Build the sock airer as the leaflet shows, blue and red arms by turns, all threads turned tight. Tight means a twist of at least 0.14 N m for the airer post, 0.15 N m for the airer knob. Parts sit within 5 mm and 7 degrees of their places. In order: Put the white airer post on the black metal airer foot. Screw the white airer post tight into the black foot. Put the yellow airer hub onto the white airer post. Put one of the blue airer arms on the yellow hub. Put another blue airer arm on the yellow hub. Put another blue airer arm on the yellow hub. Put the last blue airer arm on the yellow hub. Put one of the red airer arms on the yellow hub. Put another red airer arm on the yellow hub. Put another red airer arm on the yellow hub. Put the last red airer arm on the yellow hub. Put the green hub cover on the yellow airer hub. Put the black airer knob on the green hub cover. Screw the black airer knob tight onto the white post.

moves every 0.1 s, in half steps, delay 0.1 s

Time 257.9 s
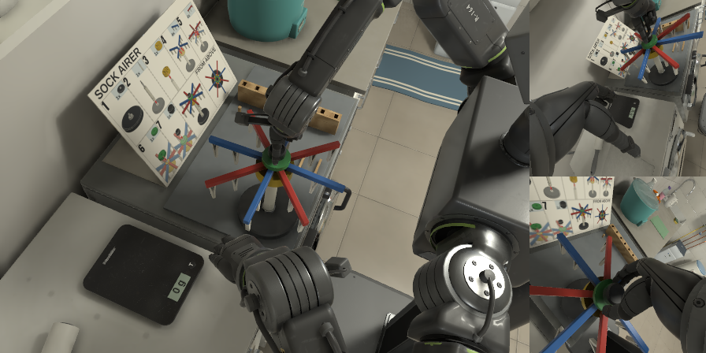C557 R516668377501598478494522597045t513510604i520568606m505568605r492535549l482534544e564583410 L503648304504600492550492414080t513510603i518411604m503410605r489410602l476412586e544633227

R499498498500356500500r500499502l500499502
R499498498500356500500r500500502l500500501
R499498498500358500500l500500501e515544603
R501498497500358500500
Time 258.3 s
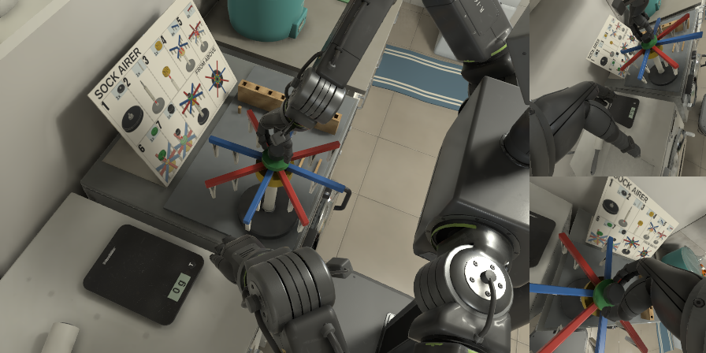C557 R516668376518597486425522563047t513510604i520569606m506569605r492534553l482533547e568585421 L504648304504600492550492414080t513510603i518411604m503410605r489410602l476412586e544633227

R501498497500358500500r500500502l500500501
R501500497498356501500l501500501
R503500497498356501500r500499502l501500502e513564578
R503500497498356501500
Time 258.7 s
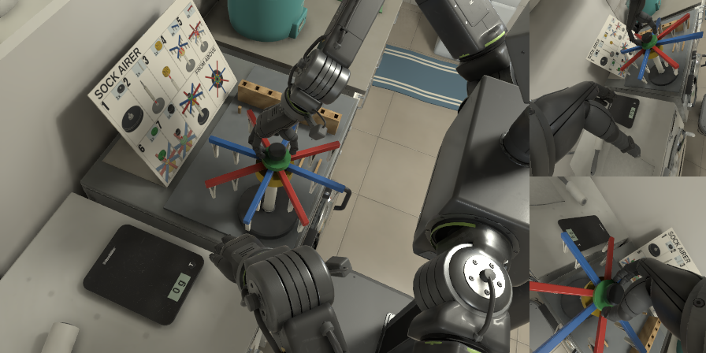C557 R516668376523597504403523489047t513510604i520569606m506569605r492534555l482533549e570595437 L504648304504600492550492414080t513510603i518411604m503410605r489410602l476412586e544633227

R504500499498358501500
R504500499498358501500
R504500501498358501500
R506500500500356500500e472576511
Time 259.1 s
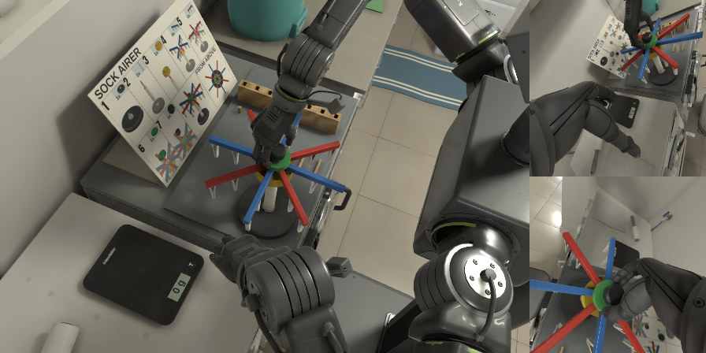C557 R516668376514597519441523423047t513510604i520569606m506569605r492533556l482533550e568608445 L504648304504600492550492414080t513510603i518411604m503410605r489410602l476412586e544633227

R506500500499356498500e463560491
R508500499499356498500e458542474
R508498499499356498500e458506457
R508498499499354498500e462470441
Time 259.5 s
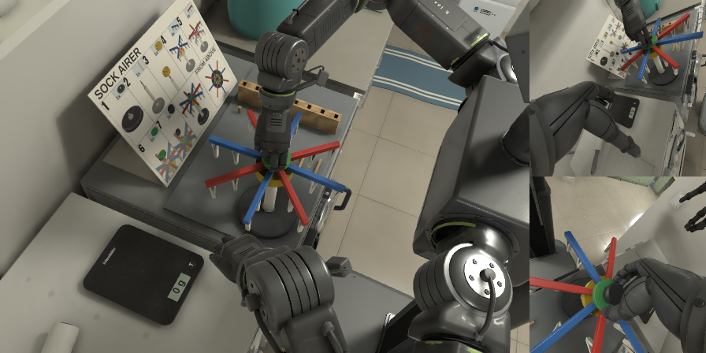C557 R516668376496597523515524404047t513510604i520569606m506569605r492533556l482533550e562616442 L504648304504600492550492414080t513510603i518411604m503410605r489410602l476412586e544633227

R507498502500354500500e466442427
R507498502500380500500e473442431
R505498503500424500500
hold
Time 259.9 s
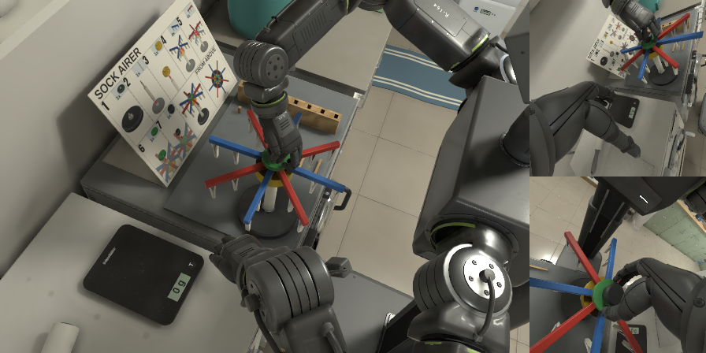C557 R517668376483597515574523436047t513510604i520569606m506569605r492533556l482533550e558607432 L504648304504600492550492414080t513510603i518411604m503410605r489410602l476412586e544633227

R503498501500488500500
hold
hold
Rt499503500i500497500m500497500
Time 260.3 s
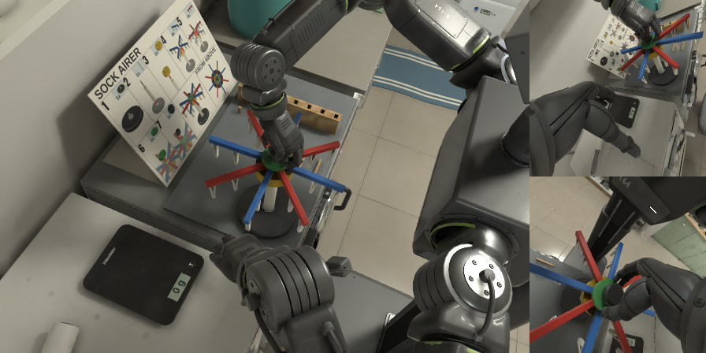C557 R517668376482597514577523440047t513510604i520569606m506569605r492533556l482533550e558607431 L504648304504600492550491414080t513510603i518411604m503410605r489410602l476412586e544633227

Rt499505500i500495500m500495500
Rt500505500i500495500m500495500
Rt500504500i500494500m500495500
Rt500504500i500494500m500495500
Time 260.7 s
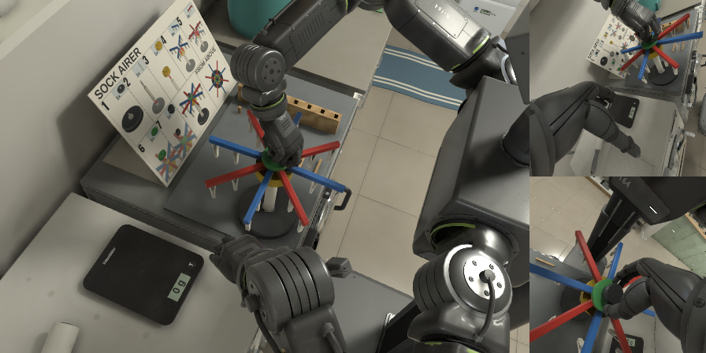C557 R517668376482597514577523440036t513514605i520563606m506563605r492533556l482533550e558607431 L504648304504600492550492414080t513510603i518411604m503410605r489410602l476412586e544633227

Rt500501500i500494500m500495500
Rt500499500i500493500m500495500
Rt500503499i499497499m500499499
Rt501509499i499497499m500498499r500500499
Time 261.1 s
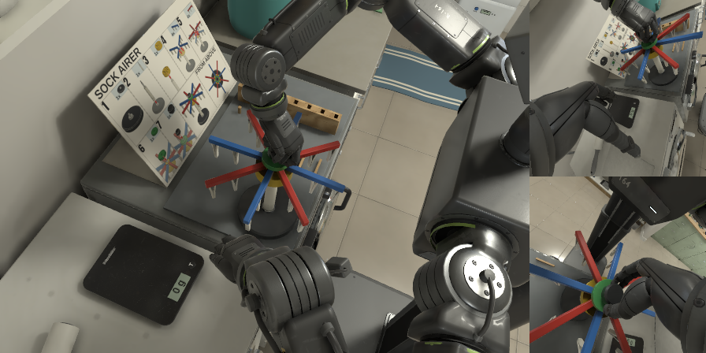C557 R517668376482597514577523440032t512514605i520559606m506559606r492533556l482533550e558607431 L504648304504600492550492414080t513510603i518411604m503410605r489410602l476412586e544633227

Rt501514498i499495498m500496498r500500497l500500498
R503498503500508500500
R503498501500546500500t501513497i499492498m500494498r500500497e514486510
R502498499500590500500l501500498
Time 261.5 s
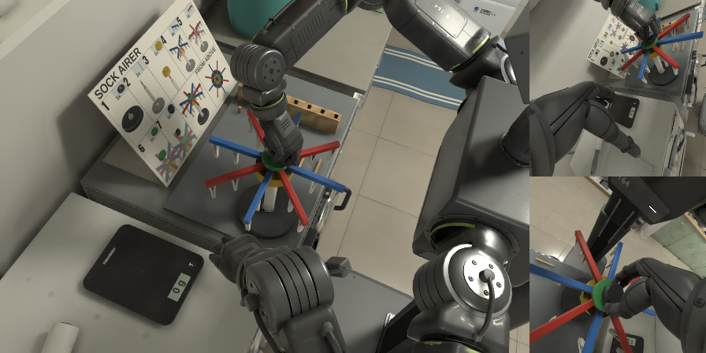C557 R517668376483597515573523436030t512517604i520559605m506559605r492533553l482533548e558607431 L503648304504600492550492414080t513510603i518411604m503410605r489410602l476412586e544633227

R500498500501626502500t502512498r500500498e540460527
R500498500499642503500r500500498l500500498
R498498501499646503500
R498498501497648503500t503513498r500500498l500500498
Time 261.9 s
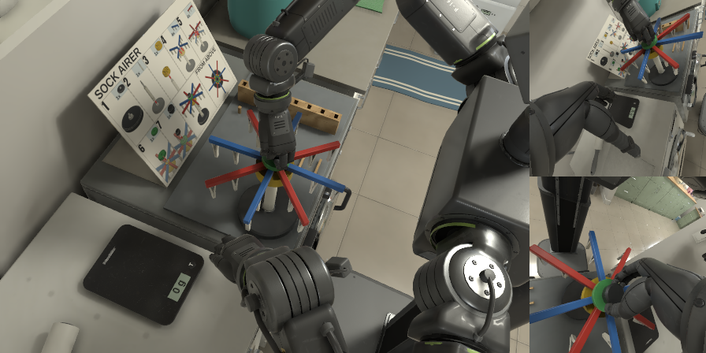C557 R516668376497597524511524404030t511516604i520559605m506559605r492533550l482533546e565599435 L504648304504600492550492414080t513510603i518411604m503410605r489410602l476412586e544633227

R499498503496648501500e548428486
R499498503497648503500
R499498504498646501500m499494499r499501499l500501499e539410433
R501498504499646503500e531414416
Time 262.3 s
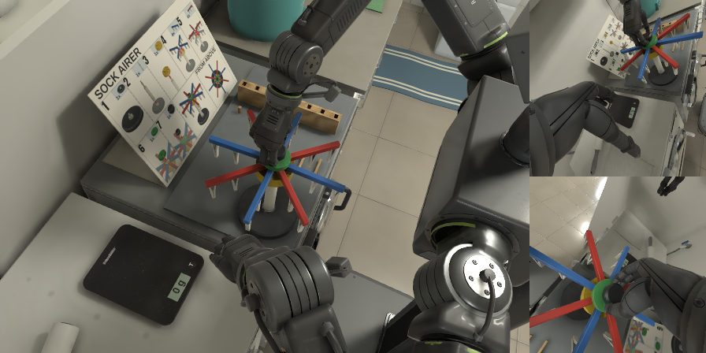C557 R516668376515597518436524427030t511516604i520559605m506559605r492534549l482533544e573586430 L504648304504600492550491414080t513510603i518411604m503410605r489410602l476412586e544633227

R504498505499648503500e521430415
R504498505499648503500e510448421
R504498505501648502500t504512498r500501499l500501499e495474439
R504500505501648502500e477500463
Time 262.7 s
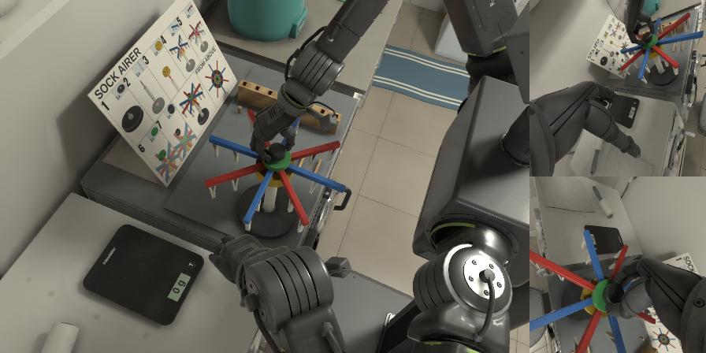C557 R516668376524597501403524497030t511517604i520559605m505559605r491534548l482534543e576577418 L503648304504600492550491414080t513510603i518411604m503410605r489410602l476412586e544633227

R506498504501648504500e461524485
R506498504501648504500e449540498
R508498504501648502500
R507500502500648500500
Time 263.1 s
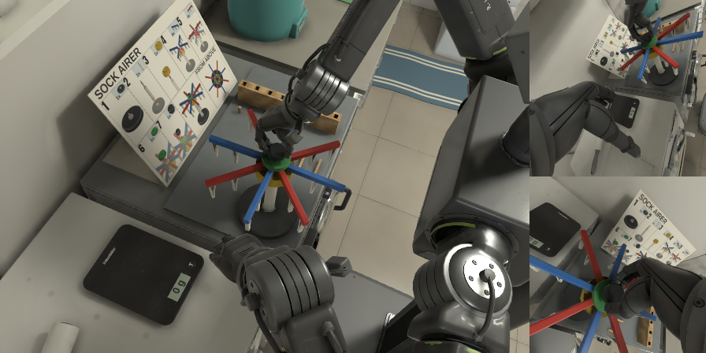C557 R516668377516597483432523570030t512517604i520559605m505559605r492535547l482535543e569581416 L504648304504600492550491414080t513510603i518411604m503410605r489410602l476412586e544633227

R508500499502648499500
R508500499502648499500e458528463
R508500499502648499500e460534475
R508500499500640500500e468526473
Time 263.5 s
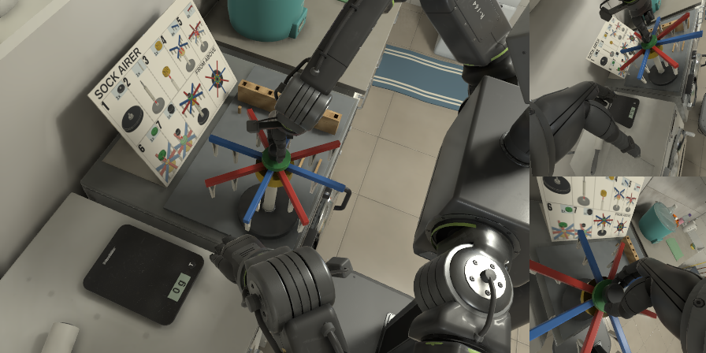C557 R516668377498597477506523597030t512517605i520559605m505559605r492535547l482535543e564584410 L504648304504600492550492414080t513510603i518411604m503410605r489410602l476412586e544633227

R506500498500602500500e482512472
hold
R504498499
hold
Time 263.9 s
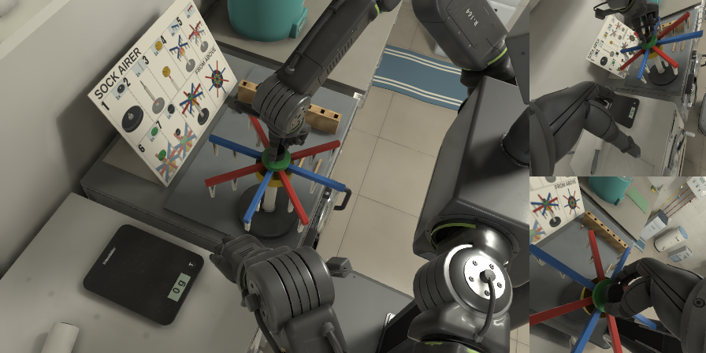C557 R517668377489597481547522585030t512517605i520559605m505559605r492535547l482535543e562585406 L504648304504600492550492414080t513510603i518411604m503410605r489410602l476412586e544633227

hold
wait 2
R502498499500498500500t501506499i499496499m500497499r500501500
R502498499500496500500t500499500i500499500m500499500r500500499
R502498499500490500500i500501500m500501500r500499500
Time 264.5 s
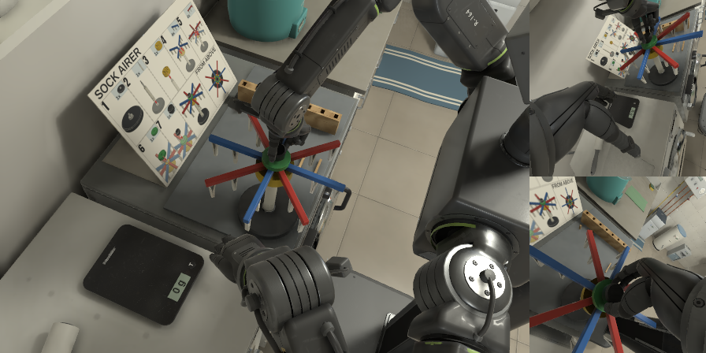C557 R517668377489598481546522586031t512516605i520560605m505560606r492535547l482535543e562585406 L504648304504600492550492414080t513510603i518411604m503410605r489410602l476412586e544633227

R503500501500478500500t500498500i500501500m500501500r500499500
R501500502500440500500t500498500i500502500m500502500e500506525
R501500502502402499500t500497500i500502500m500503500r500501500e509498529
R498500501502374499500t500494500i500508500m500509500r500500503l500499503e521486525
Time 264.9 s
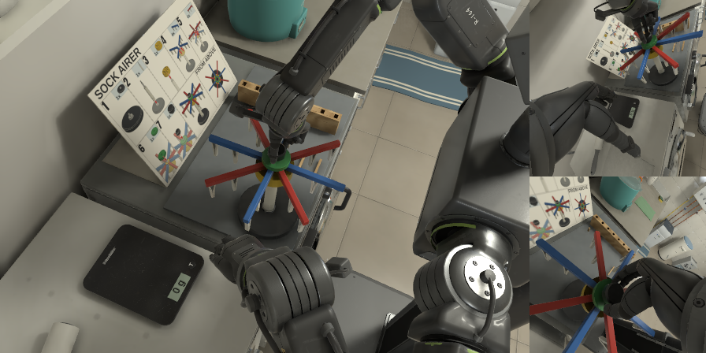C557 R516668377495598479522522595037t512514605i520563606m505563606r492535547l482535543e562585409 L504648304504600492550492414080t513510603i518411604m503410605r489410602l476412586e544633227

R498498501504362501500i500509499m501509499
R499498498504358501500t501497500i500505500m501505500r500499505l500499505
R501498497505358503500l500500503e528498560
R501498497503356503500i500499500m500499500l500500502e522524587
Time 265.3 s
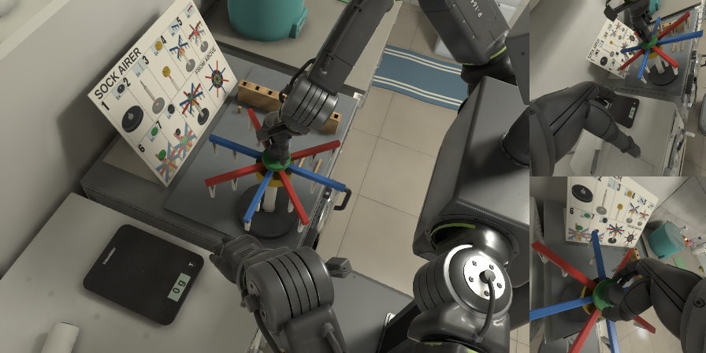C557 R516668376511598483448520583049t513509605i520570605m506570606r492534552l482534547e566584416 L504648304504600492550492414080t513510603i518411604m503410605r489410602l476412586e544633227

R502498499503358503500r500500502l500500501
R501500497501358504500l500500501
R502500499501358504500r500500502
R503500497499358503500l501499502e523558589
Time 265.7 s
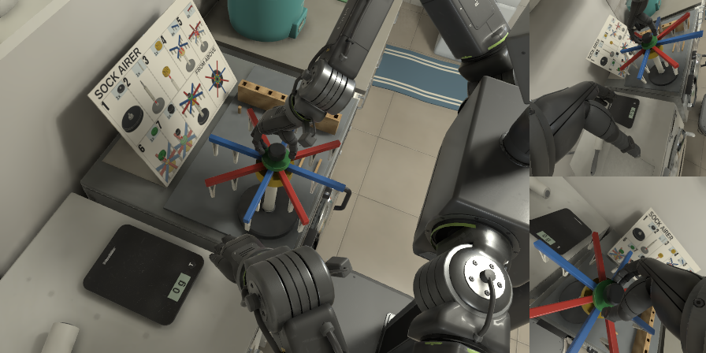C557 R516668376518598497404518519048t513509605i520569605m505570605r492534554l481534549e570590431 L504648304504600492550492414080t513510603i518411604m503410605r489410602l476412586e544633227

R504500499499356503500r500500501
R504500499497358503500
R504500501497358503500
R504500501495358504500
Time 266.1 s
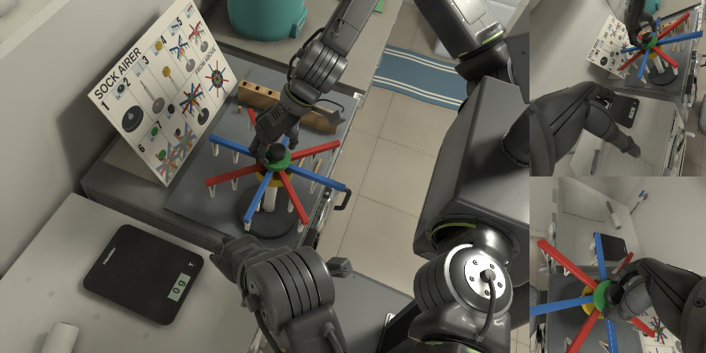C557 R516668376514598511419518444048t513509605i520569605m505570605r492534555l482533550e572601444 L504648304504600492550492414080t513510603i518411604m503410605r489410602l476412586e544633227

R504500501494358502500e476598531
R504500501494356500500
R506500500496364499500e458566488
R506500500496400499500
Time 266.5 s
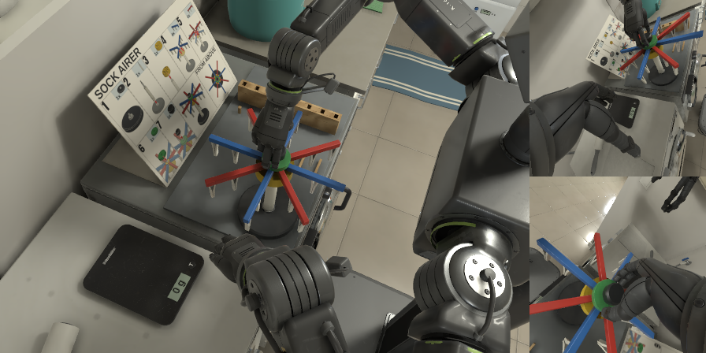C557 R516669376502599516484516403048t513509605i520569605m505570605r492534555l482533550e567616447 L504648304504600492550492414080t513510603i518411604m503410605r489410602l476412586e544633227

R504498501496444499500
hold
hold
hold
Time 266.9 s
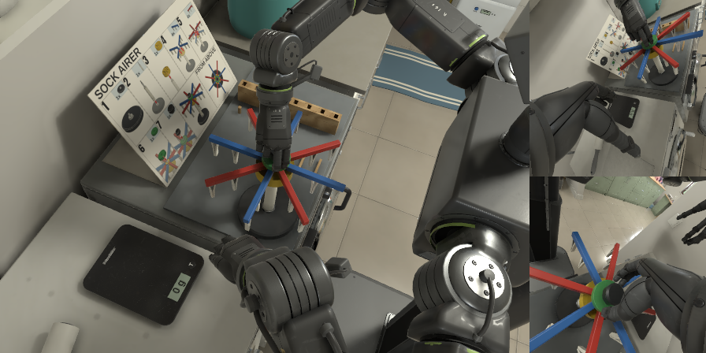C557 R516668376499599514508514401048t513509605i520569605m505570605r492534555l482533550e565619445 L504648304504600492550492414080t513510603i518411604m503410605r489410602l476412586e544633227

hold
R502500499t500505500i500495500m500495500
hold
Rt500505500i500495500m500495500
Rt500504500i500495500m500495500
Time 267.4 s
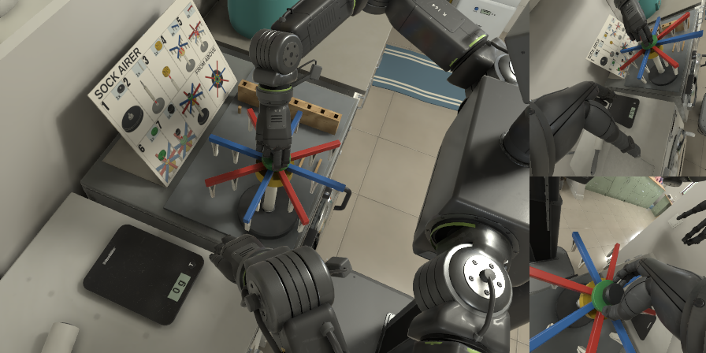C557 R516669376499599514508514401040t513513605i520565605m505565605r492534555l482533550e564619445 L504648304504600492550492414080t513510603i518411604m503410605r489410602l476412586e544633227

Rt500504500i500495500m500495500
Rt500504500i500495500m500495500
Rt500499500i500495500m500495500
Ri500495500m500499500
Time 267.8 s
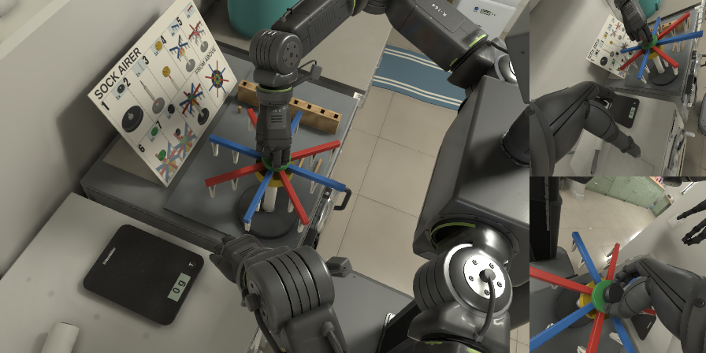C557 R516669376499599514508514401032t513516605i520560605m505560606r492534555l482533550e564619445 L504648304504600492550492414080t513510603i518411604m503410605r489410602l476412586e544633227

Rt501514497i499495499m500495498r500500499l500500499
Rt502528492i498490497m499489496r500500498l500500498
Rt503537486i498485495m499484493r500500497
Rt503534486i498484494l501500498
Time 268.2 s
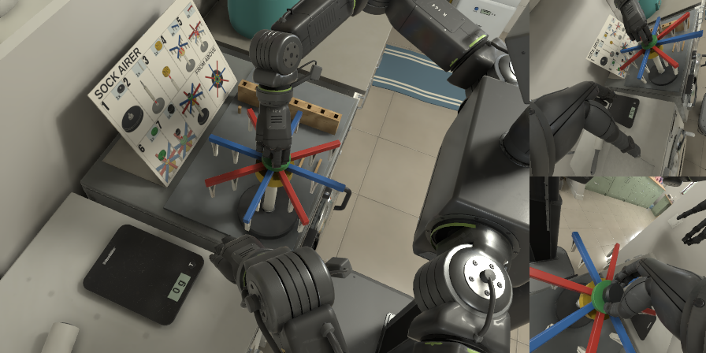C557 R516669376499599514508514401028t514518604i520558605m505558605r492534554l482533549e564619445 L504648304504600492550492414080t513510603i518411604m503410605r489410602l476412586e544633227

R502498499501524502500t503534486i498482494m500482493r500500498l501500498
R500498500501566502500r500500498e528464514
R501498502501606502500r500500498l500500498
R501498502500630500500
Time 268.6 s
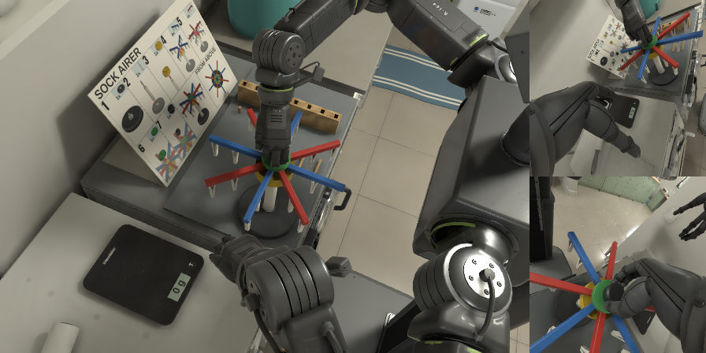C557 R516669376501599514489514402026t514519604i522557605m506558605r492533551l483533547e568615447 L504648304504600492550492414080t513510603i518411604m503410605r489410602l476412586e544633227

R501498502498638501500r500500498l500500498e540396481
R501498502498640501500
R503498501498642501500
R503498503498642501500r500501499l500501499
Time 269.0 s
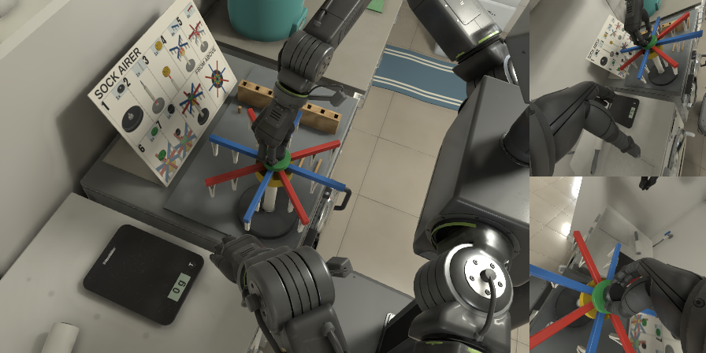C557 R516669376511599509424515437026t513519604i522557605m506558605r492533549l482533545e573598442 L504648304504600492550491414080t513510603i518411604m503410605r489410602l476412586e544633227

R503498503499644503500
R503498503501644502500e480434406
R503498503501634502500r499501499l500501499e466466421
R503498503501616502500
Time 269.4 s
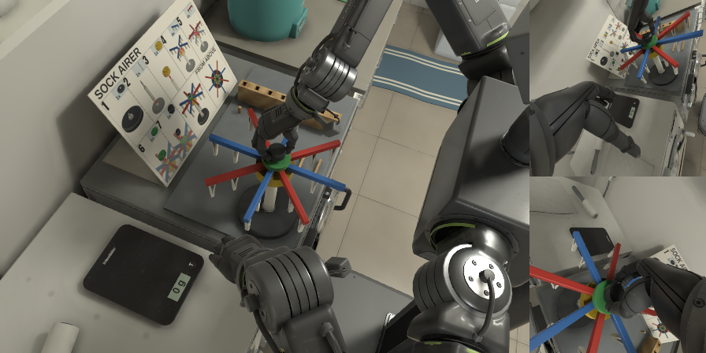C557 R516669376514599498402514511026t511519604i522557605m506559605r492534548l482534544e572586429 L504648304504600492550491414080t513510603i518411604m503410605r489410602l476412586e544633227

R505498503500600500500t507534486m499481492
R506498504500592500500
R505498503501588497500t510534486r500501499e476486434
R507498502501586497500
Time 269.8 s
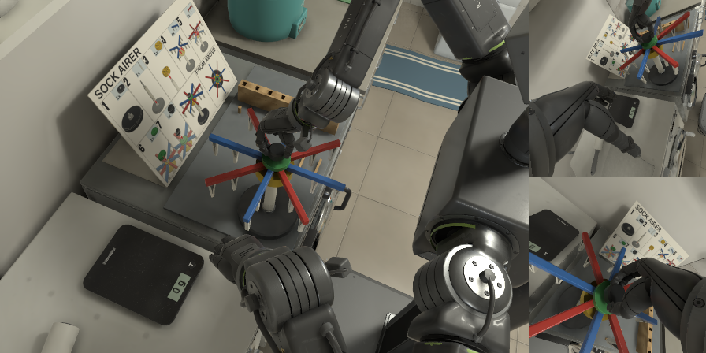C557 R516669376510599491423513563026t509519604i522556605m507559605r491535548l482535543e567585420 L504648304504600492550491414080t513510603i518411604m503410605r489410602l476412586e544633227

R507498502499586498500e481488435
R507498502500586500500t512534485i495484494
R507498502500572500500
R507498502500546500500t515534485m496479491
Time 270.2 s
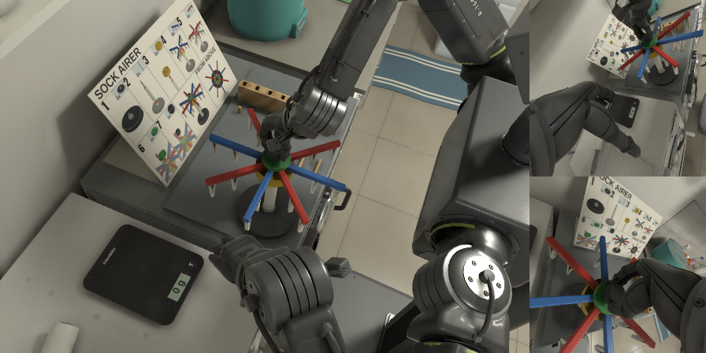C557 R516669376505599488461513591026t507520604i522556605m508560605r491536547l482535543e564583410 L503648304504600492550491414080t513510603i518411604m503410605r489410602l476412586e544633227

hold
hold
Rt516535485
hold
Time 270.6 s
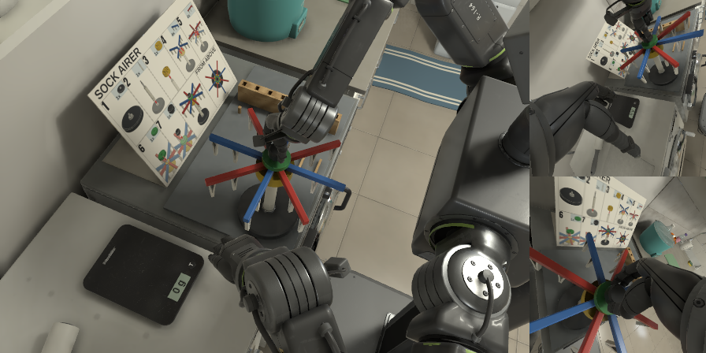C557 R515669376502599488473513596026t508519604i520556605m504560605r491536547l482535543e564583409 L503648304504600492550491414080t513510603i518411604m503410605r489410602l476412586e544633227

Rt513527490i498487496m501484494
Rt504510498i499496499m500495499
R509496501t498500500i500501500m499500500
Rt498499500i499501500m499501500
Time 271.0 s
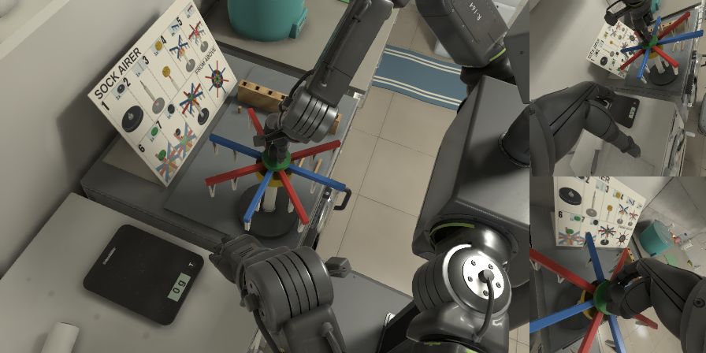C557 R516669377503599488474513596029t509518604i521558605m504561606r491536547l482535543e564583409 L503648304504600492550492414080t513510603i518411604m503410605r489410602l476412586e544633227

Rt499499500i499501500m499501500
Rt500498500i499501500m500502500
Rt501494500i499505500m500505500r500499501l500500501
Rt503490500i499511500m501510500r500498503l501498502
